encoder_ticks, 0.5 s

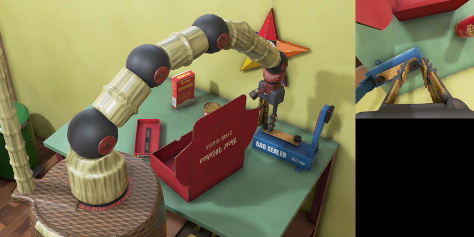R joints 33 58 21 54 1 48 10, 666 -411 112, 0 1 -100, 69 73 1, 36. Torso joints 456. Base. Camera -898 -463 1425, 74 19 -64, 24 -97 -1
2425,2710,2281,2657,2055,2593,2159,36,456,0,0,2048

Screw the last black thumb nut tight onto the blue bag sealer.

2425,2709,2282,2658,2055,2593,2327,19,456,0,0,2048
